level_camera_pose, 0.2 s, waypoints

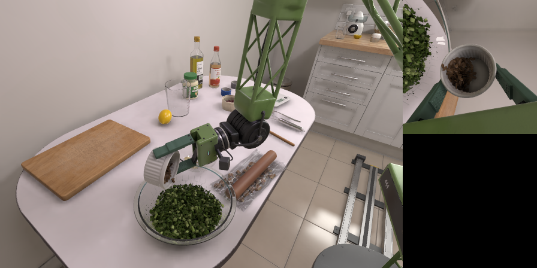R -82 371 407, -89 20 -41, -6 -94 -33, 91. Base. Camera 545, 2 57 82, 100 -3 0
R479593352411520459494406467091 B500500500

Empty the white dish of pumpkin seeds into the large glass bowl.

R480593350412515455505409459082
